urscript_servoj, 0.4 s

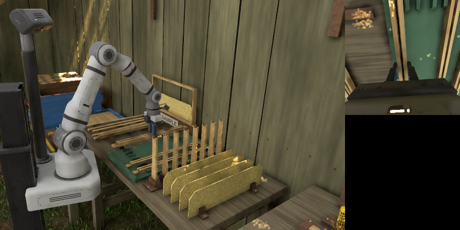R joints -23 22 114 1 44 6, 491 183 85, 0 1 -100, 28 -96 -1, 24. Torso joints 400. Base. Camera 65 -1247 748, 33 88 -34, 94 -34 3
servoj([-0.3966, 0.3792, 1.9944, 0.0133, 0.7649, 0.1033])
rq_move(199)
set_torso([0.400])
set_base([0.000, 0.000, 0.0000])

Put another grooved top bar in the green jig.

servoj([-0.2468, 0.4010, 2.0148, 0.0052, 0.7234, -0.0398])
rq_move(254)
set_base([0.000, 0.000, 0.0001])
